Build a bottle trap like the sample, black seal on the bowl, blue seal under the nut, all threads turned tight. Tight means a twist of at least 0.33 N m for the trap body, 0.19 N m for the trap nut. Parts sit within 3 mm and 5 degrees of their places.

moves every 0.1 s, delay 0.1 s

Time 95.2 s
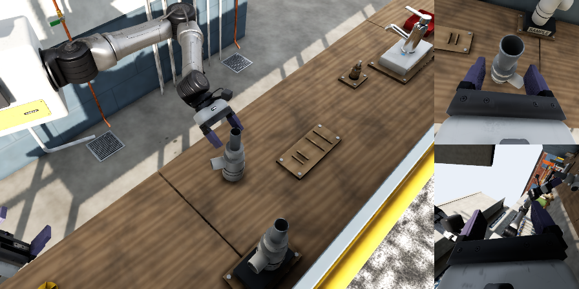C553 R406653316569454556559580492084e295655303 L510683394558553438427500432074e470658503

L487484514e489503513
L490487511e492503509
L493492507e494502507
R500499500 L496496503
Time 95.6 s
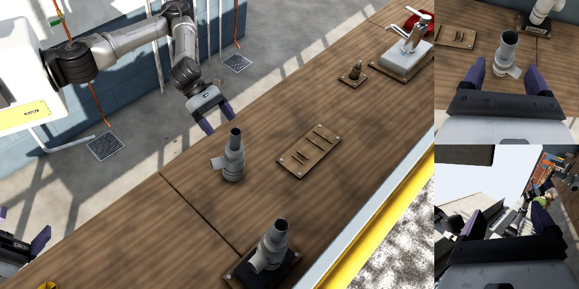C553 R406653316569454556559580492084e295655303 L504677400558554438427500432074e466659509

hold
hold
hold
hold
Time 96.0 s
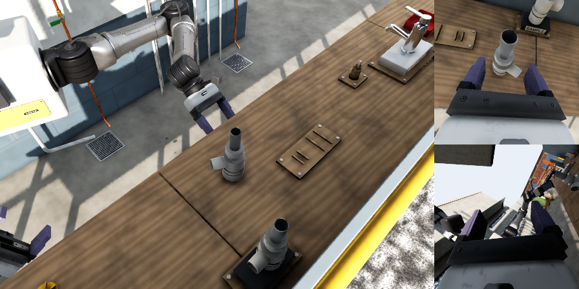C553 R406652316569454556559580492084e295654303 L504676400558553438427500432074e465659509

hold
hold
hold
hold
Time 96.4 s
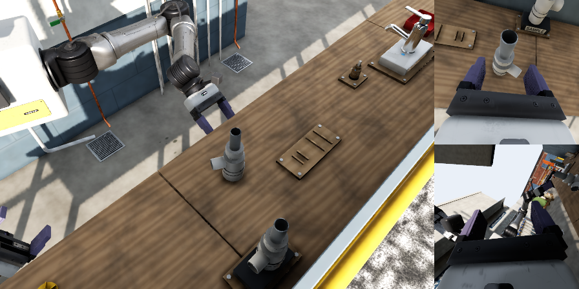C553 R406652316569454556559580492084e295654303 L504676400558553438427500432074e465659509

done
